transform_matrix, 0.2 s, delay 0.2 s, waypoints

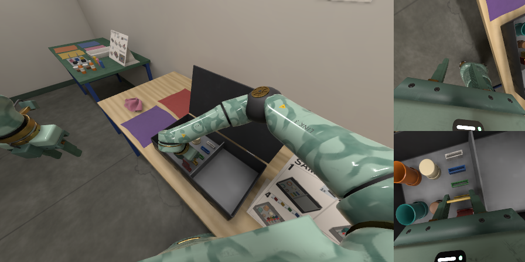R 462 -68 89, 27 -39 -88, -83 -56 0, 45. L 431 335 261, 17 -2 -99, -8 -100 0, 50. Base. Head -12 48. Camera 130 -16 613, 65 -14 -74, -21 -98 0
right matrix: 0.498 -0.826 0.265 0.462 -0.727 -0.564 -0.392 -0.068 0.473 0.002 -0.881 0.089; gripper: 0.045
left matrix: 0.982 -0.080 0.169 0.431 -0.079 -0.997 -0.016 0.335 0.169 0.002 -0.986 0.261; gripper: 0.050
base: 0.000 0.000 0.000
head: -0.209 0.838

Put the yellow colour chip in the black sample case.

right matrix: 0.506 -0.819 0.272 0.460 -0.722 -0.574 -0.386 -0.069 0.472 -0.001 -0.881 0.079; gripper: 0.039
left matrix: 0.983 -0.080 0.167 0.431 -0.078 -0.997 -0.018 0.335 0.168 0.004 -0.986 0.261
base: 0.000 0.000 0.001
